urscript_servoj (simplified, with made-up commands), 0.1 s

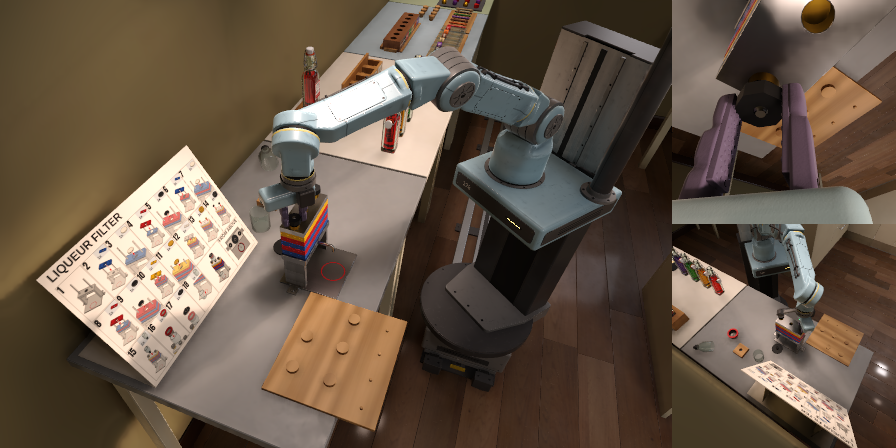R joints -6 56 -14 49 -16 91 -119, 740 7 1057, 0 -1 -100, -100 4 0, 28. Torso joints 586. Base. Camera 1024 636 1689, -37 -62 -69, -87 50 1
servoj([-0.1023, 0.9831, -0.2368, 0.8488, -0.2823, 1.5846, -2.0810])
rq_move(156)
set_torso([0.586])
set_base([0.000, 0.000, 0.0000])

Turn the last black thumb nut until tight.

servoj([-0.1015, 0.9892, -0.2381, 0.8362, -0.2831, 1.5931, -2.0785])
rq_move(188)
